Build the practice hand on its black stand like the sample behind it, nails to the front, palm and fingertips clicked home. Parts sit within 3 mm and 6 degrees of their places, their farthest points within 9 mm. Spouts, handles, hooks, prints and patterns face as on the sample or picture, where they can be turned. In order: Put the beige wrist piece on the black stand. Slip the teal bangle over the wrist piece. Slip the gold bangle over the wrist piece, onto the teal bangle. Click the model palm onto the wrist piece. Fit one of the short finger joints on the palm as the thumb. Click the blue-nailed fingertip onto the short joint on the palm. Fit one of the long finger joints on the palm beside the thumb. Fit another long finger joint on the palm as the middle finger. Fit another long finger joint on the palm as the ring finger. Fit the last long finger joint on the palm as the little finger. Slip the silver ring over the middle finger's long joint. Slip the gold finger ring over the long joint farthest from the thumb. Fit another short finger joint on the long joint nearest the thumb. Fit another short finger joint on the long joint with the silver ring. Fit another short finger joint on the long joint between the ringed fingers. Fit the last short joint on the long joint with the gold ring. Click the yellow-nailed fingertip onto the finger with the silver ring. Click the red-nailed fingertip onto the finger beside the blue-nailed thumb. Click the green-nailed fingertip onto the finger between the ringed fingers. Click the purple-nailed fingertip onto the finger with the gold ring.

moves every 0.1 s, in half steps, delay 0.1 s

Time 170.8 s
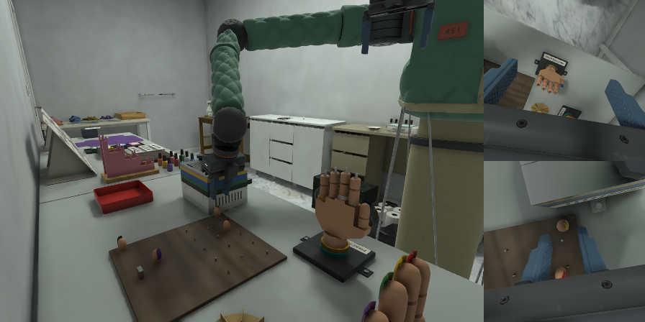C516 R481573420482595524579499562032e495448512 L589478412500600500575500434110e665338356

R500522503
hold
R504496499
hold
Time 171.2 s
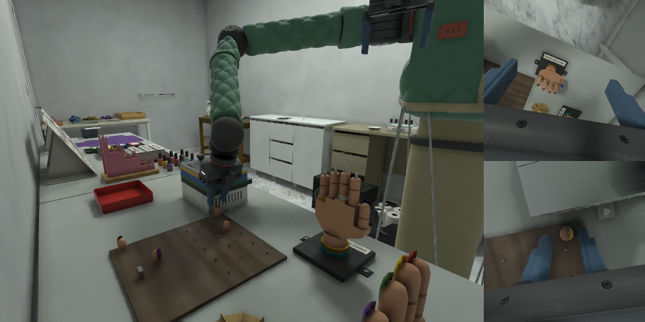C516 R480577421481595525579499562032e495453512 L589478412500600500575500434110e665338356

R503500500
R503518500
R506536500498498501500
R506540500
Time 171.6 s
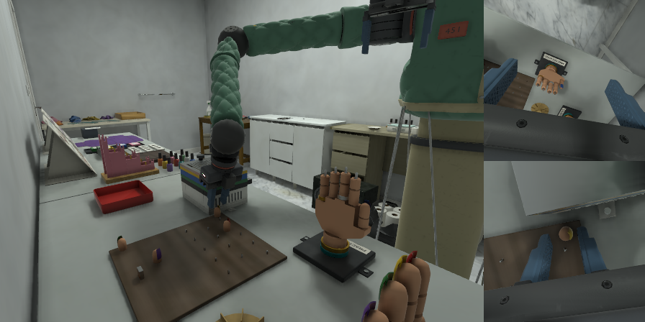C516 R481580420481595525578500562032e495454511 L589478412500600500575500434110e665338356

R503532500
R502516499
R503502500
hold
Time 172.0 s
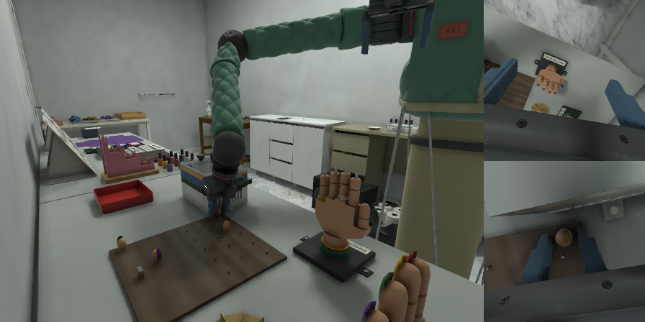C516 R481586420481595524578500563032e495458509 L589478412500600500575500434110e665338356

hold
R503496500500500500468
hold
R503496500
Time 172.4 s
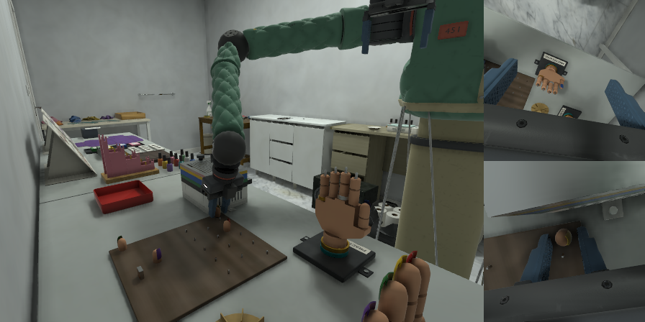C516 R481586420481595524578500563032e495458509 L589478412500600500575500434110e665338356

hold
hold
hold
R503492500
R504474499
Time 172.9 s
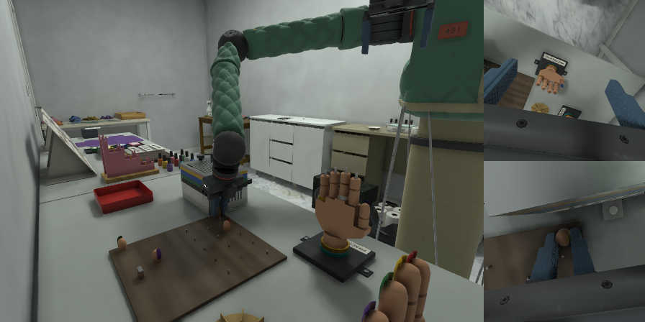C516 R481586420481595524578500563017e495458509 L589478412500600500575500434110e665338356

R512454495
R530436483e498476494
R549428471e496474477
R566430457
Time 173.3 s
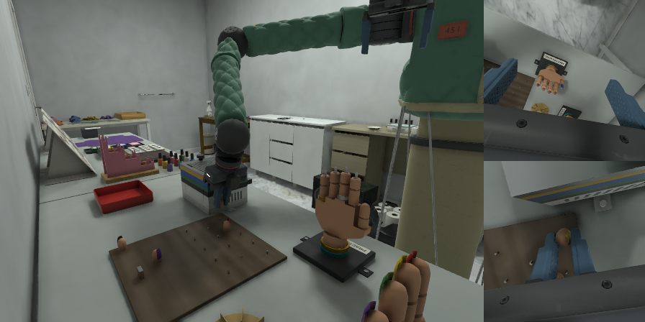C516 R485576418480595523578501563017e495455511 L589478412500600500575500434110e665338356

R576442454
R579442448
R578446449e497486447
R578446452 Le485512492
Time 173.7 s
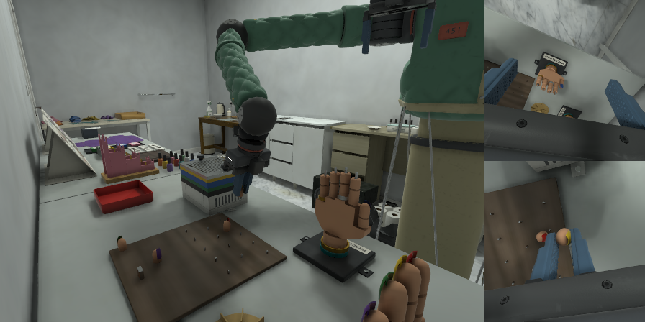C516 R500564408480595524578500563017e494450505 L589478412500600500575500434110e666338356

R579444451
R579442448
R582446451
R581442450
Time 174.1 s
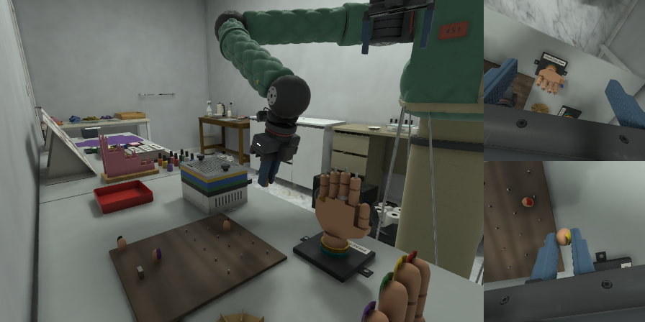C516 R516553397480595524578500563017e494446495 L589478412500600500575500434110e665338356

R579446451
R578446449500498500500e509482427
R581444450
R579444451
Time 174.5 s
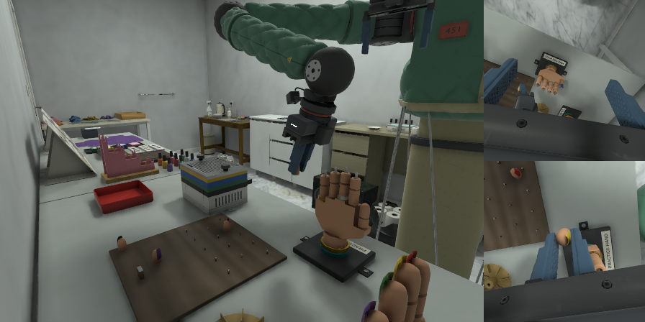C516 R532542387480595524577501563017e495443482 L589478412500600500575500434110e665338356

R580448453
R578448452e517484425
R570456456
R551484470
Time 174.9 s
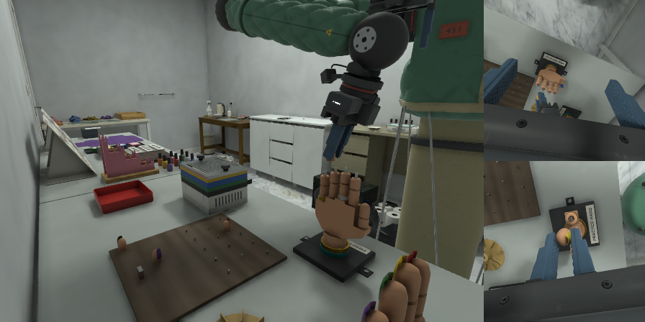C516 R548532377480595524577500563017e498438468 L589478412500600500575500434110e665338356

R527512485
R510516497
R504504499
R503498500500500500500
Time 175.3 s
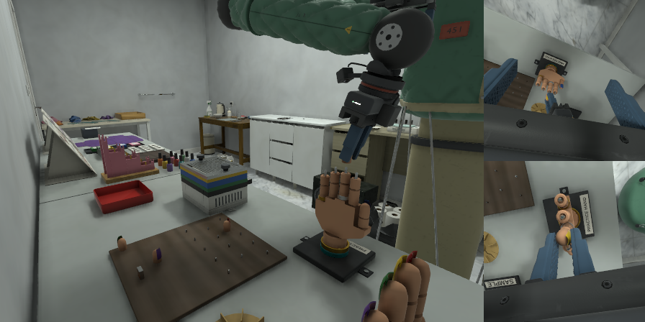C516 R553533374480595524577500563017e500439461 L589478412500600500575500434110e665338357

hold
hold
hold
hold
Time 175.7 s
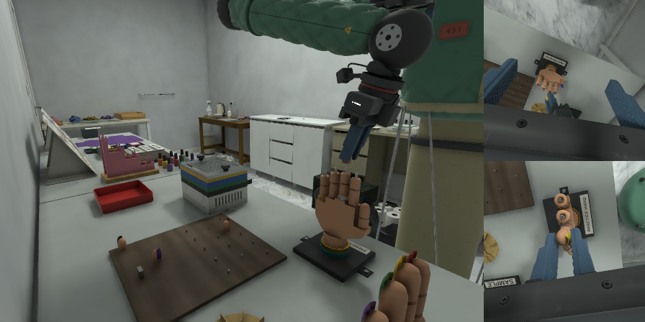C516 R553533373480595524577500563017e500439460 L589478412500600500575500434110e665338356

R503498500
hold
R503498500
hold
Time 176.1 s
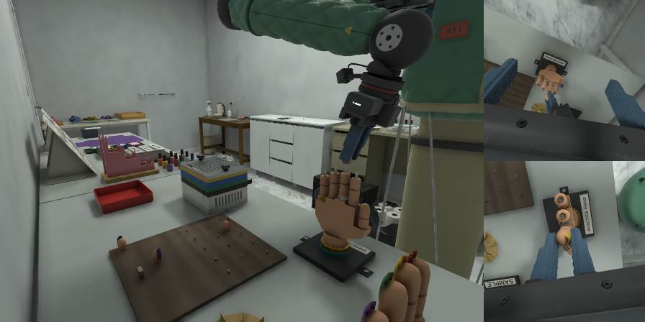C516 R553533373480595524577500563017e500439460 L589478412500600500575500434110e665338356

hold
R504508499
R506520500
R504524502500498500500
R503522500
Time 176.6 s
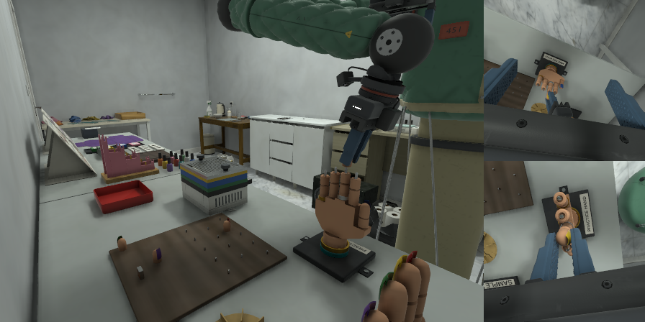C516 R553535373480595524577500563017e500441460 L589478412500600500575500434110e665338356

R503522500
R503522500
R503518500
hold
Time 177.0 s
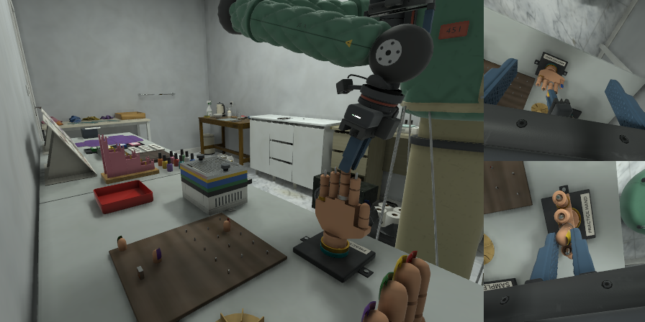C516 R553538373480595524577500564017e500442459 L589478412500600500575500434110e665338356

hold
R504504502
R504496502e502500499
R504494502
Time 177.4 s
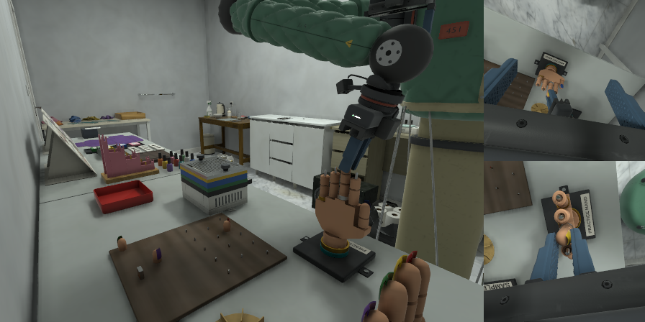C516 R553538373480595524577500564017e500443459 L589478412500600500575500434110e665338356

hold
hold
hold
hold
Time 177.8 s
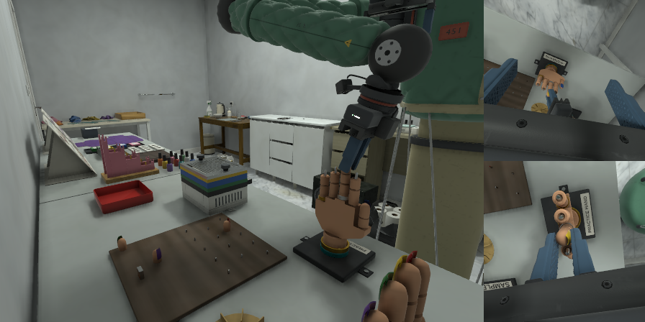C516 R553538373480595524577500564017e500442459 L589478412500600500575500434110e665339356

hold
R503496500
hold
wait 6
R503498500500500500515
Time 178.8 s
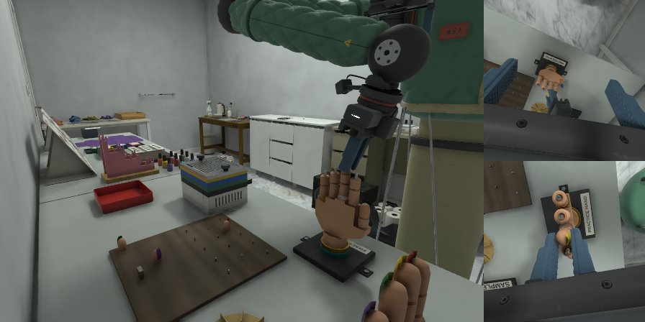C516 R553538373480595524577500564017e500442460 L589478412500600500575500434110e665338356

hold
hold
hold
R503496500
R503482500
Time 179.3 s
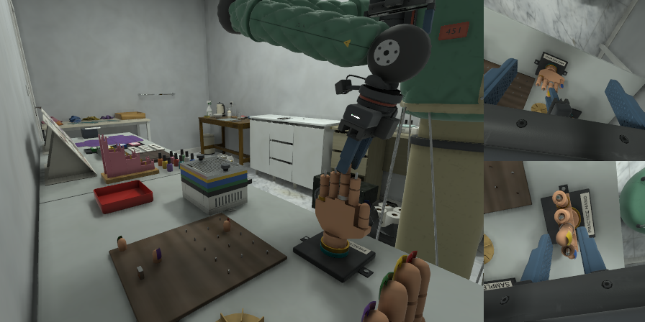C516 R553538373481595523577500564032e500442460 L589478412500600500575500434110e665339356

R506460500
R501434502
R494414505
R470434515e491468536
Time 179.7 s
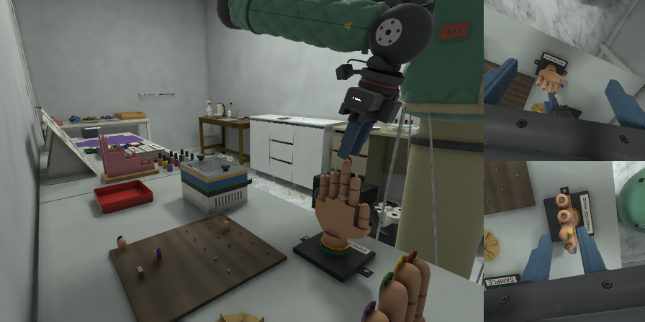C516 R552529374481595523577500564032e500438461 L589478412500600500575500434110e665338356

R442480528497502497500e485494560
R425524535493506495500e483518572
R420550536492506494500
R427560531492506494500
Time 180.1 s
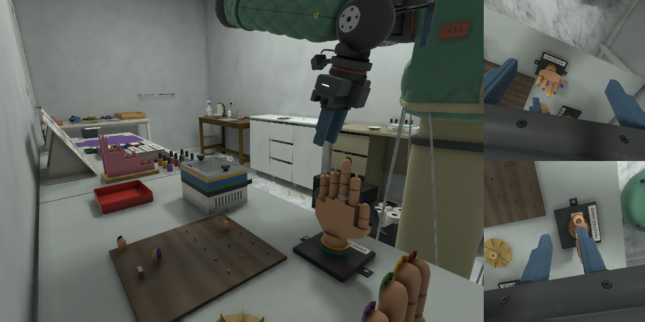C516 R540527379483596521578500562032e497435474 L589478412500600500575500434110e665338356

R429564531492506494500
R429562531490506495500
R432560531489508493500e495534559
R431560533489508493500e497530555
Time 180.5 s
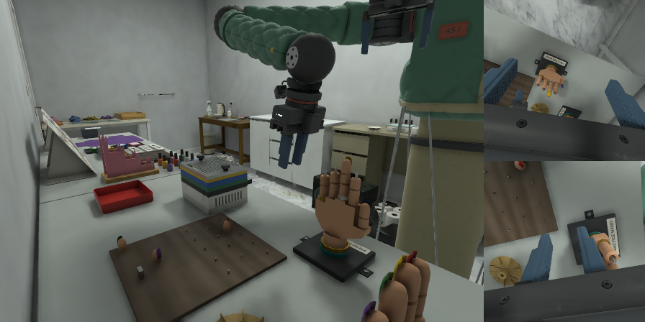C516 R524541386489598515581500559032e494443489 L589478412500600500575500434110e665338356

R431560533489506493500 Le489514491
R429560531489506493500
R427560531489508493500
R429564531490508495500
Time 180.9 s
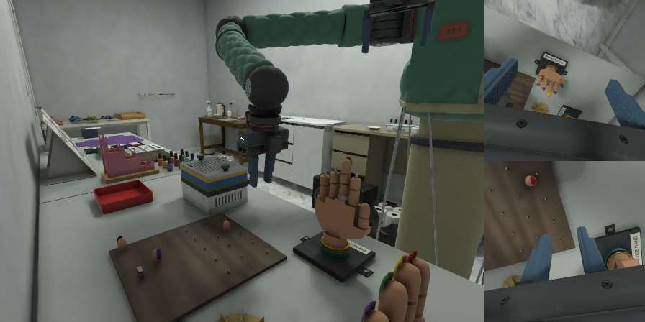C516 R508554392496600508584499554032e494448502 L589478412500600500575500434110e666338356

R430560528490506498500
R434562527492504497500
R441564526492504497500
R460556518
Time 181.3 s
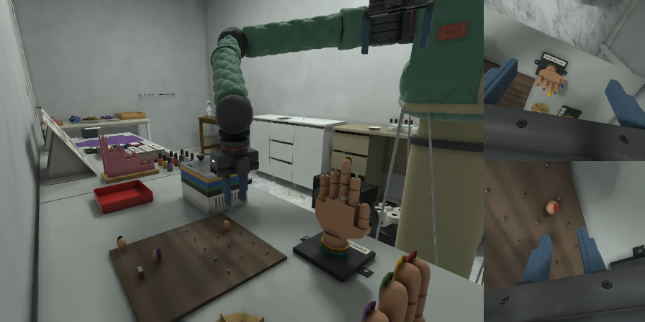C516 R493569398500600502586499551032e495455510 L589478412500600500575500434110e666338356

R482546510497502500500
R497530503e500518479
R501510502e500508484
Re500506487
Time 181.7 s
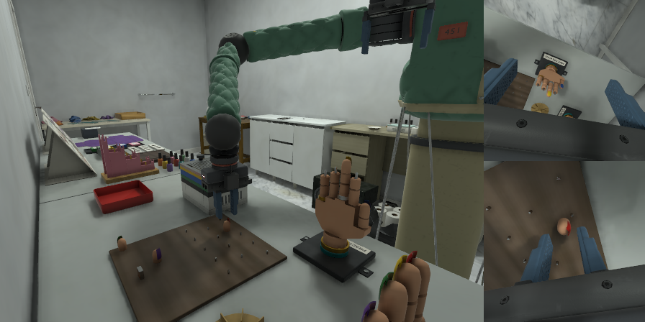C516 R489578400500600500587500550032e495460511 L589478412500600500575500434110e666338356

hold
hold
hold
R503514500
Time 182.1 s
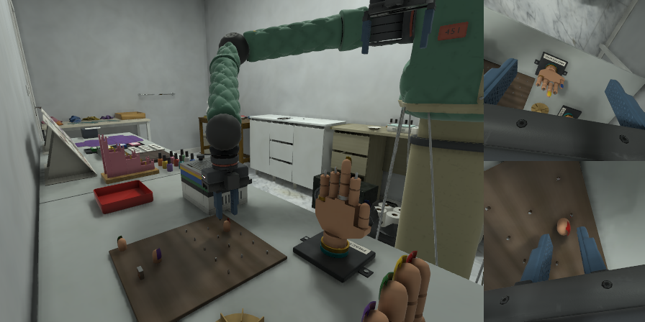C516 R489578401500600500587500550032e495460511 L589478412500600500575500434110e666338356

R502532499
R502536499
R500528500
R503514500
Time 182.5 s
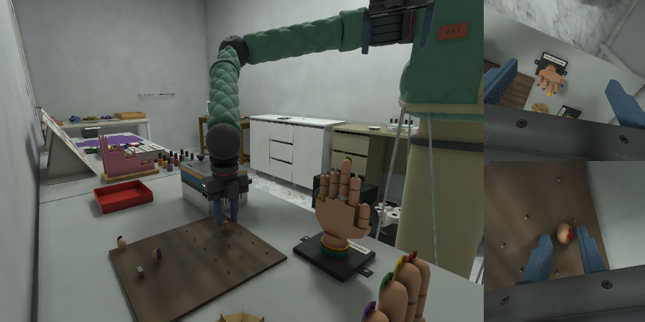C516 R489584400500600500587500550032e496463509 L589478412500600500575500434110e666338356

R504502502498502501500
hold
hold
R503496500500500500468
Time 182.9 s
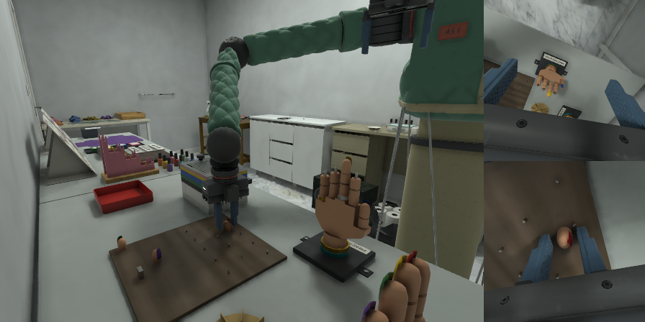C516 R489585400500600500587500549032e496464509 L589478412500600500575500434110e666338356

hold
hold
hold
R504494499
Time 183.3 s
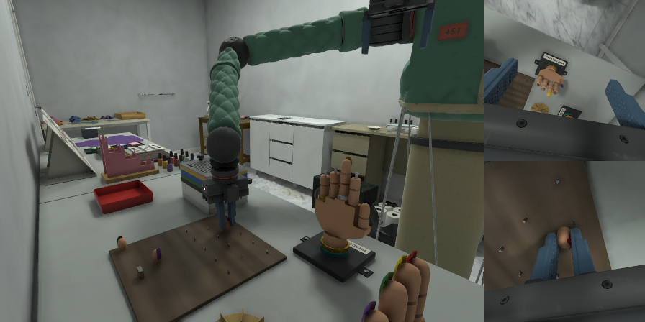C516 R489585400500600500587500549017e496464509 L589478412500600500575500434110e666338356

R507472499e498490491
R515448495500498500500e496478493
R532424486
R551414477501496502500
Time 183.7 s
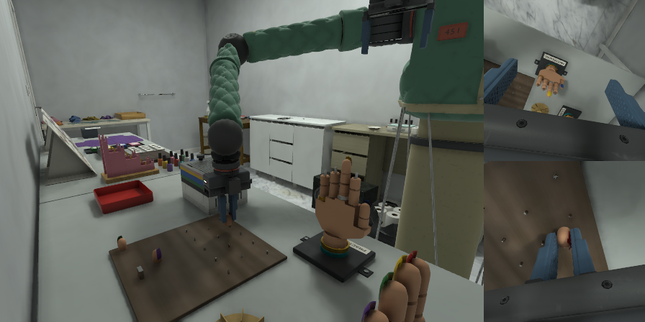C516 R490579400500600499587500550017e495461509 L589478412500600500575500434110e666339356

R568412469501496502500
R578420465502496499500
R582420464502494499500e496474467
R581424465500494500500e497476463
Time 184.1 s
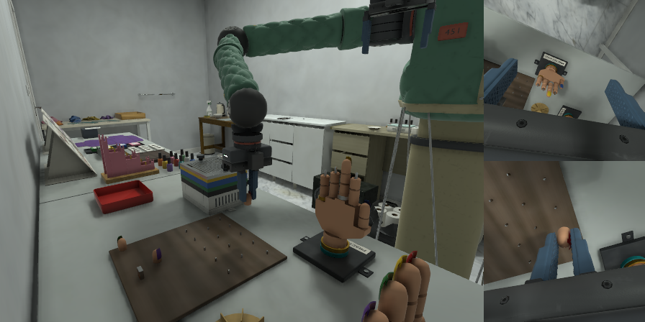C516 R505562393500600500585500552017e495455508 L589478412500600500575500434110e666339356

R583420461500494500500e498476460 Le484510493
R582420464500494500500e498476457
R581424465502494499500e498478454
R583418461500494500500e498472452
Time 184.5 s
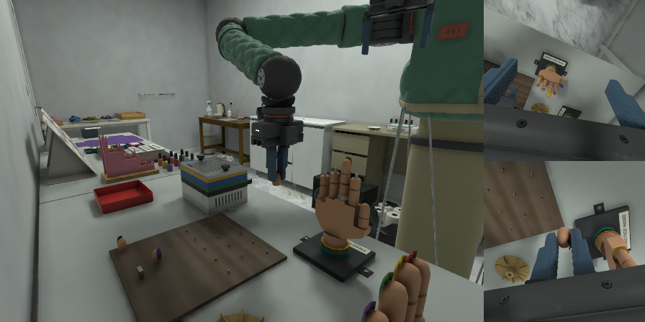C516 R521546386499600500583501556017e494449502 L589478412500600500575500434110e665339356

R584422463502494499500e500478448
R584422463502494499500e502472443
R582422464500496500500
R580426464500496500500
